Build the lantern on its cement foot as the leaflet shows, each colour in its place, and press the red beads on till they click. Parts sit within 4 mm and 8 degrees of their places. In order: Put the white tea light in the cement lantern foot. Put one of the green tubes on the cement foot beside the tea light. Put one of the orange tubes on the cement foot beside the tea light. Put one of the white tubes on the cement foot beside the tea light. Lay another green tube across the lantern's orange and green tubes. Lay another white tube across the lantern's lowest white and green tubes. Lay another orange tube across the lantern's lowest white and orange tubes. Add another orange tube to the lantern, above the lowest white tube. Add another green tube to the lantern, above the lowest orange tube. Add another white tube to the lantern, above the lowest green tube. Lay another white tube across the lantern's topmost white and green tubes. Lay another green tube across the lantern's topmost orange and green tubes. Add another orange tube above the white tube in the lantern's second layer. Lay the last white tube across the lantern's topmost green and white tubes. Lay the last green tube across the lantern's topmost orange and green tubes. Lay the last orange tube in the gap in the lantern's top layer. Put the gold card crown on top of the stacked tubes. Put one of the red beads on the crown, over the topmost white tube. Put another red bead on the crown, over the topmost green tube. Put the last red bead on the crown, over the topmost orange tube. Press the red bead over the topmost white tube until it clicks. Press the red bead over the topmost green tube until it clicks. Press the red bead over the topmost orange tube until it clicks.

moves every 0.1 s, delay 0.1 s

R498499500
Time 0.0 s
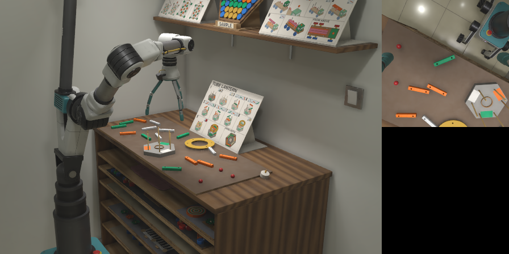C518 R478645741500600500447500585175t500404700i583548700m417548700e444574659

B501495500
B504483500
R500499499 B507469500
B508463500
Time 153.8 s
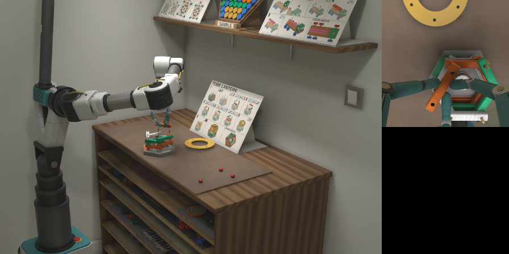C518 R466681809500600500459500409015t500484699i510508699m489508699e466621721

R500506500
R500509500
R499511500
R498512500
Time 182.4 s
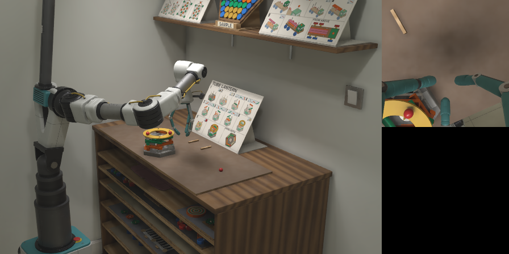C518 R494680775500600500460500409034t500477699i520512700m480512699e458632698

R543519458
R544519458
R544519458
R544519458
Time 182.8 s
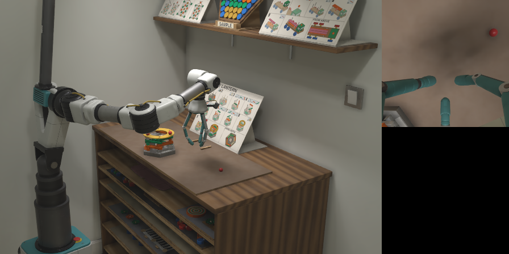C518 R509687760499600500460500409034t500477699i520512700m480512699e455635693

R543519458
R543521458
R541522460e503501504
R532526468
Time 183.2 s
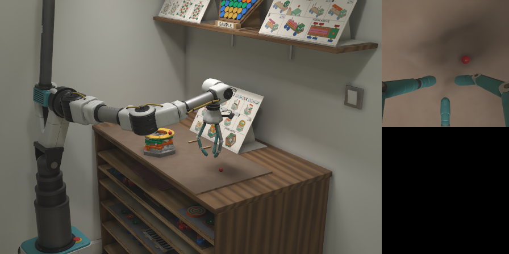C518 R525695746499600500460500409034t500477699i520512700m480512699e454637692

R522526478
R510520489
R504510496
hold
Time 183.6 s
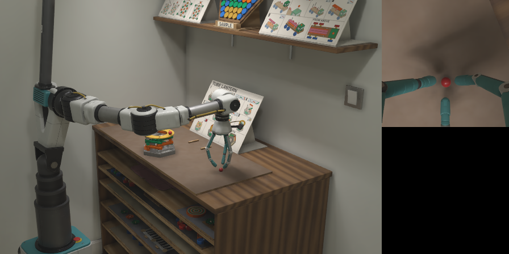C518 R532703739500600500460500409034t500477699i520512700m480512699e455638693

hold
hold
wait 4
R497505500t500504500i496497500m504498500
R497511500
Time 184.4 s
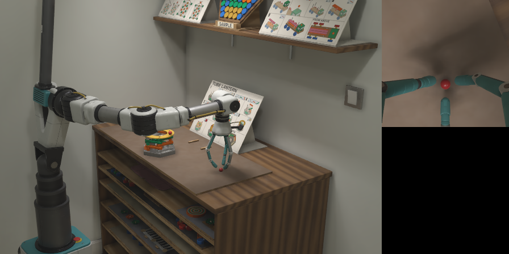C518 R533704739500600500460500409034t500477699i520512700m480512699e455638693

R497513500t500504500i496497500m504498500
R498509500t500504500i496498500m504497500
Rt500504500i496498500m504497500
Rt500504500i496498500m504498500
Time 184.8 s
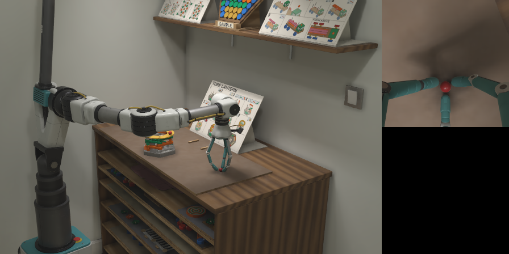C518 R532708739500600500460500409022t500482699i515508699m485509699e455639692

R498499501t500504500i496498500m504498500
Rt500504500i495498500m504498500
Rt500502499i496498498m504498498
R498497500t500502498i494496497m505496497
R498485500
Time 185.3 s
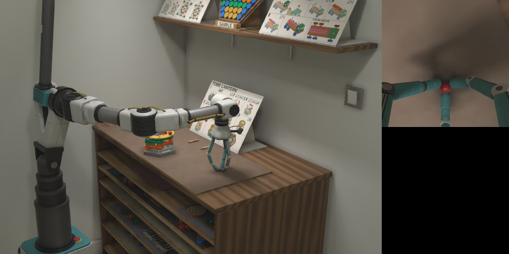C518 R532708739500600500459500409015t500486699i512507700m488507700e455639692

R495470503t500503499i495497498m505498498
R484462515i496498499m505499499
R472463528
R462468539
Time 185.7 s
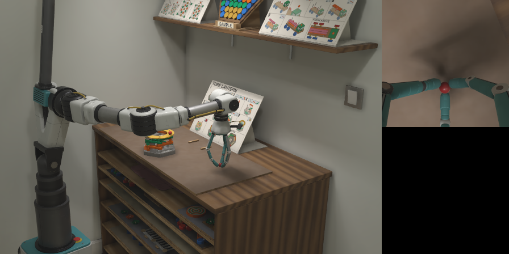C518 R531701740500600500460500409014t500485699i511506699m489506699e455638692

R457473543
R455475545i495497498m504497498
R454476546e504492505
R453477546e505492508
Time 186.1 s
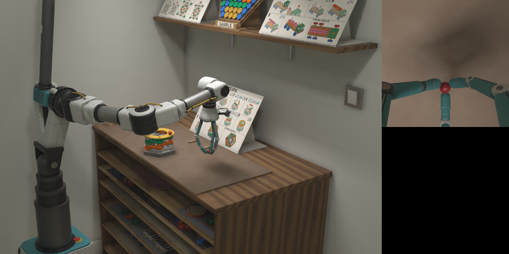C518 R518692753501600500459500409014t500486699i512506699m489507699e454636692

R453477546
R453477546
R454477546
R454478547
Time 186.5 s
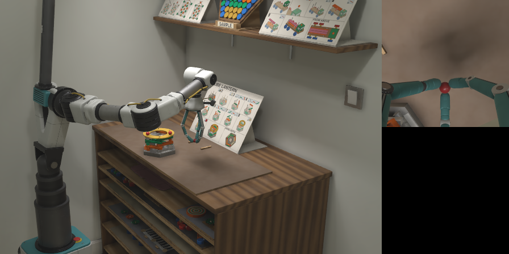C518 R502684769501600500459500409014t500486699i511506699m488506699e457634696

R453480547
R453485547
R452489548
R452494548e513489531
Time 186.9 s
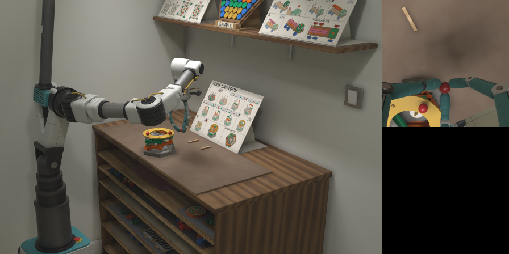C518 R487678785501600500460500409014t500486699i511506699m488506699e461631704

R451497549e513490534
R451498548e513491538
R453500547e512492540
R461506540e510498534
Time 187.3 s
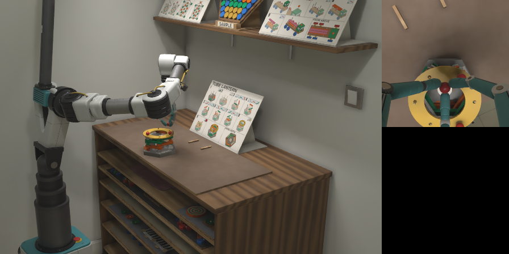C518 R471676801501600500460500409014t500486699i511506699m488506699e466627716

R469512530e507502525
R481512516e504505513
Re501503503
hold
